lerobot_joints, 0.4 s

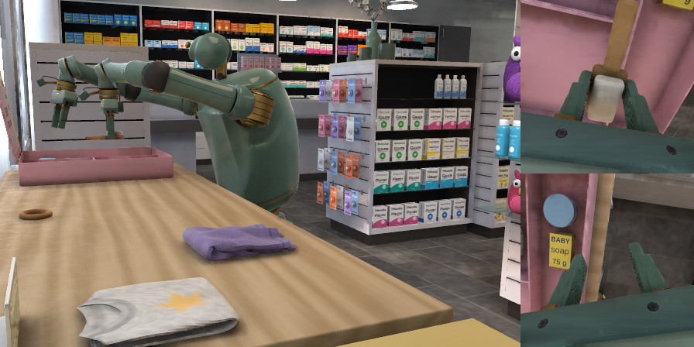R joints 122 37 -87 71 127 -109 51, 691 -249 154, 24 8 -97, 33 -94 0, 51. L joints 127 -2 -93 72 145 -113 108, 538 -67 126, 0 0 -100, -6 -100 0, 37. Torso joints 145. Base. Camera 796 1743 267, -41 -90 -15, -91 41 1
{"right_j1.pos": 122.1, "right_j2.pos": 36.5, "right_j3.pos": -86.5, "right_j4.pos": 70.9, "right_j5.pos": 127.4, "right_j6.pos": -109.2, "right_j7.pos": 50.8, "right_grip.pos": 46, "left_j1.pos": 126.9, "left_j2.pos": -2.0, "left_j3.pos": -92.8, "left_j4.pos": 72.2, "left_j5.pos": 145.2, "left_j6.pos": -113.0, "left_j7.pos": 107.9, "left_grip.pos": 34, "t1.pos": 145.3, "forward.pos": 0.0, "left.pos": 0.0, "turn_left.pos": 0.0}

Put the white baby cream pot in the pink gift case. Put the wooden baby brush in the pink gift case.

{"right_j1.pos": 123.8, "right_j2.pos": 46.1, "right_j3.pos": -87.9, "right_j4.pos": 79.3, "right_j5.pos": 124.5, "right_j6.pos": -107.6, "right_j7.pos": 60.8, "right_grip.pos": 42, "left_j1.pos": 126.2, "left_j2.pos": -14.9, "left_j3.pos": -93.4, "left_j4.pos": 57.9, "left_j5.pos": 144.8, "left_j6.pos": -112.6, "left_j7.pos": 108.3, "left_grip.pos": 18, "t1.pos": 145.3, "forward.pos": 0.0, "left.pos": -0.2, "turn_left.pos": 0.0}
